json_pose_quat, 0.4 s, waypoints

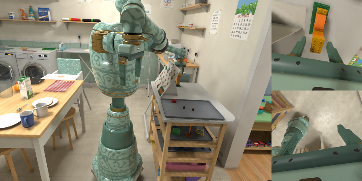R 336 -484 422, 0 0 -100, 0 -100 0, 110. L 310 713 145, 2 0 -100, 92 40 2, 58. Base. Camera 595 -1018 610, -38 85 -37, 91 42 5
{"right": {"position": [0.336, -0.484, 0.422], "rotation": [0.000, -1.000, 0.000, 0.000], "gripper": 0.110}, "left": {"position": [0.310, 0.713, 0.145], "rotation": [0.009, 0.547, 0.837, 0.004], "gripper": 0.058}, "base": [0.000, 0.000, 0.000]}

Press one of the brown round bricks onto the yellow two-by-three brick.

{"right": {"position": [0.336, -0.485, 0.422]}, "left": {"position": [0.330, 0.687, 0.187], "rotation": [0.008, 0.573, 0.820, 0.004], "gripper": 0.030}}
